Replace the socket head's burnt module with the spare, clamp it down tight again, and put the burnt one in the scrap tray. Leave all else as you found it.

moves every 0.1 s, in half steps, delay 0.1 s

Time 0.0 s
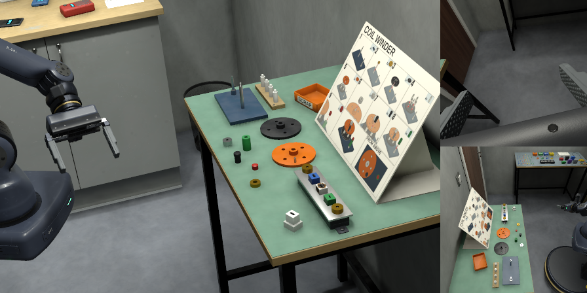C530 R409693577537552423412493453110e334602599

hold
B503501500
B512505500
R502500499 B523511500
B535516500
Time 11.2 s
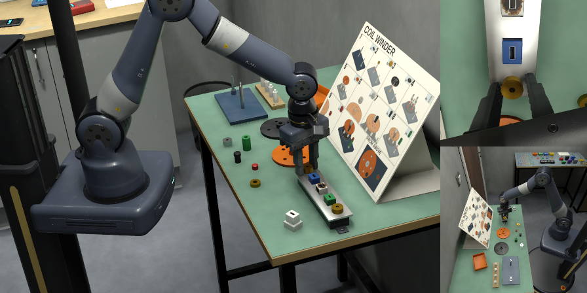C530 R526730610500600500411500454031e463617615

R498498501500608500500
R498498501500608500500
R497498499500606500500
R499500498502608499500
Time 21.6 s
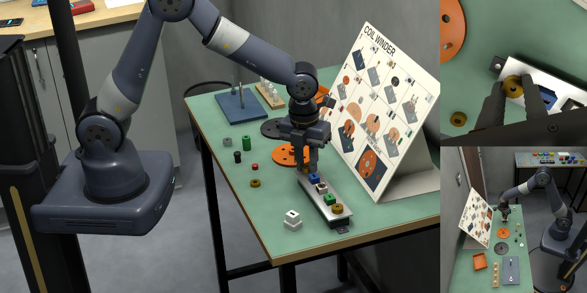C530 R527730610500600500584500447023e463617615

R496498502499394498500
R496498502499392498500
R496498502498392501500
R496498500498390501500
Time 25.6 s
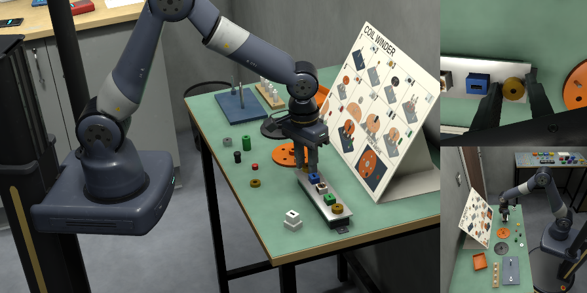C530 R526730610499600500448500585031e463617616

R498500501501608497500
R498500501502606499500
R497498499502608499500
R499498498500608500500
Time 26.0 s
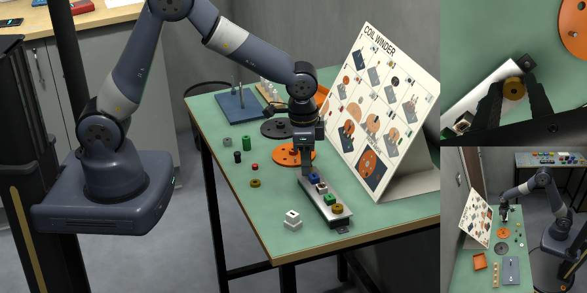C530 R526730610500600500525500597031e463617616

R497498499500608500500
R498500501500608500500
R498498501502608499500
R499498498502608499500
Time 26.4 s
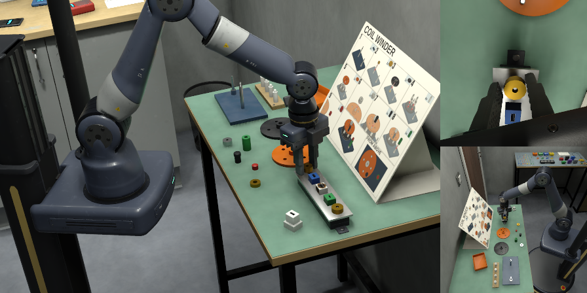C530 R526730610500600500587500550031e463617616

R499498498500606500500
R499500498500606500500
R498500501500608500500
R497500499500608500500
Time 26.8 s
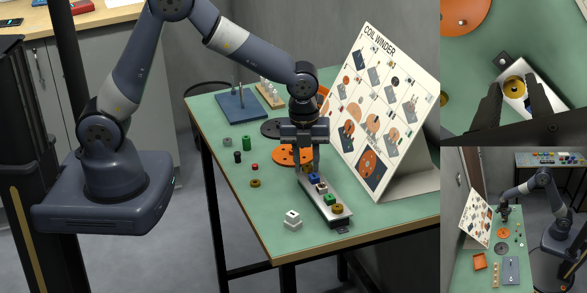C530 R526730610500600500598500482031e463617615

R497498499499602498500
R499498498499578498500
R498498501500550500469
R498500501500526500500
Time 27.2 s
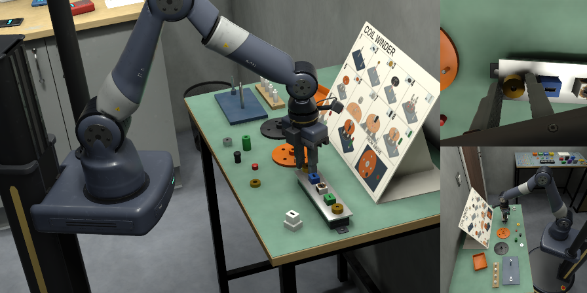C530 R526730610500600500555500416031e462617616

R499498498500510500500
R497498499
hold
R497498499500500500500
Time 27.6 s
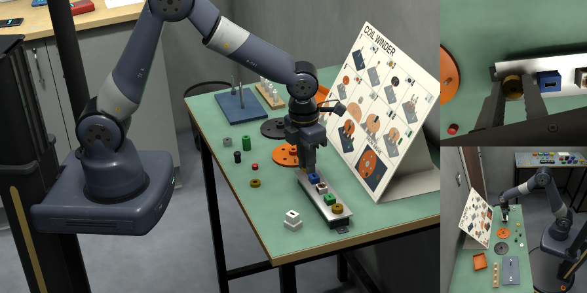C530 R526730610500600500544500410023e463617616

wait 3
R497498499500484500500
R497498499500464500500
R497496499500434500500
R497496499500408500500
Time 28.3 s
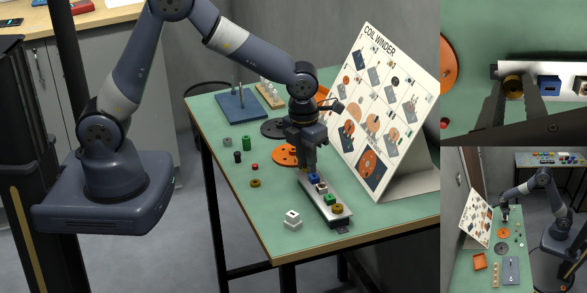C530 R527730610500600500560500420023e463617616

R497496499500396500500
R498496501500394500500
R496498502500394500500
R496498500500392500500
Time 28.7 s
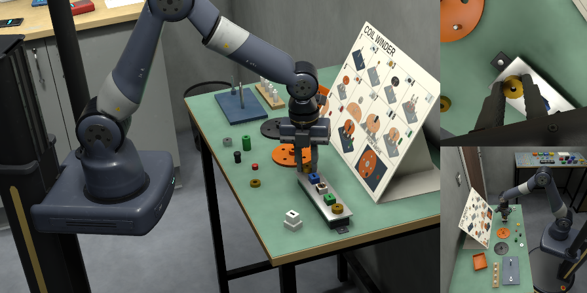C530 R527730610500600500599500484023e462617615

R496498500500392500500
R496498500498394501500
R496498500498394501500
R496498500500392500500
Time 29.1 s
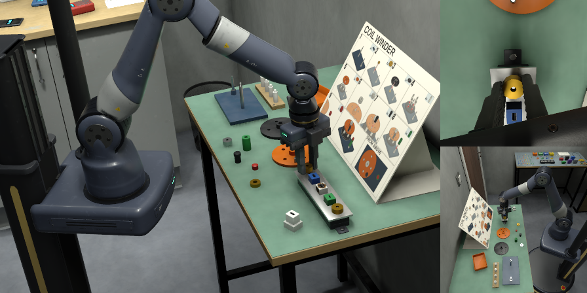C530 R527730610500600500580500560023e463617615

R496498500500394500500
R494498501498392501500
R494498501498390501500
R493498499499392503500
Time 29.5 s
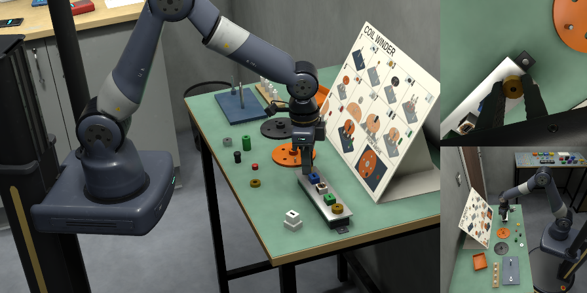C530 R527730610501600500513500599023e462617615

R493498499499394503500
R495498498498394501500
R495498498498392501500
R495498498498394501500
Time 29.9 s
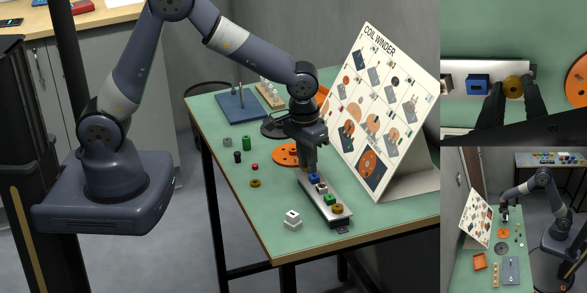C530 R527730610500600501438500579023e462617615

R495498498498392501500
R495498498498394501500
R495498498497392499500
R496498497497392499500
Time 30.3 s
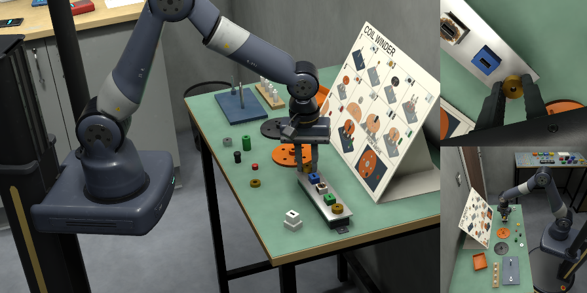C530 R527730610500600501401500511023e463617615

R496498497497392499500
R496498497497392499500
R496498497497392499500
R496498497497398499500
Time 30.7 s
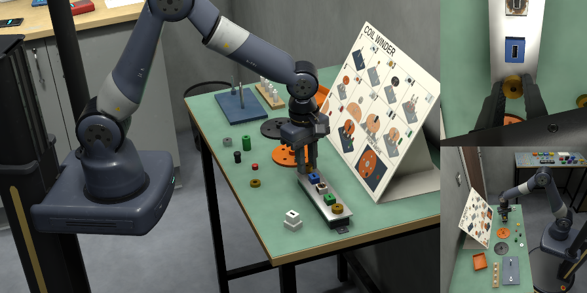C530 R527730610500600500423500436023e463617616

R496498497500422500500
R496498497500448500510
R496498497500474500508
hold
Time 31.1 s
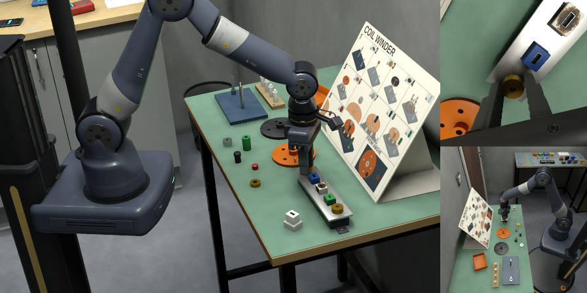C530 R526730610500600500462500407028e462617615

R500500500500512500500
R500500500500534500500
R498498501500566500500
R497498499500592500500
